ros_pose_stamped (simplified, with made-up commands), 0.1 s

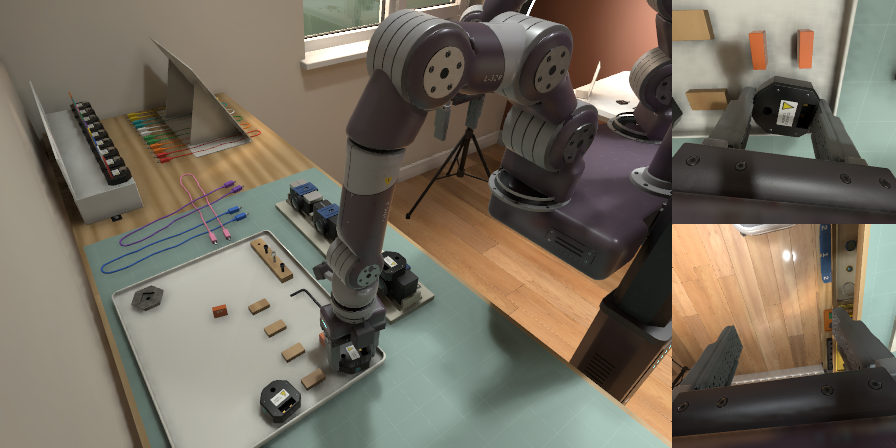R 347 45 220, 0 0 -100, 0 100 0, 94. L 100 524 24, 0 -1 -100, -19 -98 1, 58. Base. Camera -246 797 657, 65 -45 -62, -57 -82 0
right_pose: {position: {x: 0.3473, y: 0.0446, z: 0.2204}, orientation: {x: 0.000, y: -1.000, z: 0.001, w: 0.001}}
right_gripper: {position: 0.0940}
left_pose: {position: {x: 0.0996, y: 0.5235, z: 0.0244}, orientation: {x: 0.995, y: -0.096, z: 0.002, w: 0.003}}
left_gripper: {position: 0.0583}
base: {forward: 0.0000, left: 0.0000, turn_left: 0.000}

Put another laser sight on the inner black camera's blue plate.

right_pose: {position: {x: 0.3471, y: 0.0443, z: 0.2206}, orientation: {x: 0.000, y: -1.000, z: 0.001, w: 0.001}}
left_pose: {position: {x: 0.1001, y: 0.5239, z: 0.0551}, orientation: {x: 0.995, y: -0.099, z: 0.002, w: 0.002}}
left_gripper: {position: 0.0481}
base: {forward: -0.0001, left: 0.0000, turn_left: 0.000}
